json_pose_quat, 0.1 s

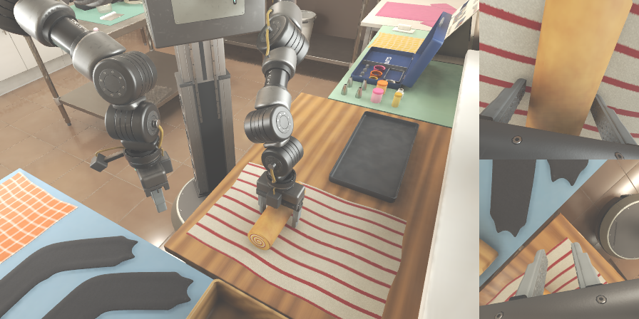R 589 -265 968, 0 0 -100, -99 -15 0, 33. L 613 20 819, 0 0 -100, 78 62 0, 85. Base. Camera 1096 -227 1482, -72 22 -65, 32 95 -4
{"right": {"position": [0.589, -0.265, 0.968], "rotation": [0.001, 0.759, -0.651, -0.001], "gripper": 0.033}, "left": {"position": [0.613, 0.020, 0.819], "rotation": [0.001, -0.434, -0.901, 0.001], "gripper": 0.085}, "base": [0.000, 0.000, 0.000]}

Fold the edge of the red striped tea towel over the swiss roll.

{"right": {"position": [0.597, -0.258, 0.958], "rotation": [0.000, 0.810, -0.586, 0.003]}, "left": {"position": [0.612, 0.021, 0.819], "rotation": [0.001, -0.434, -0.901, 0.000]}}
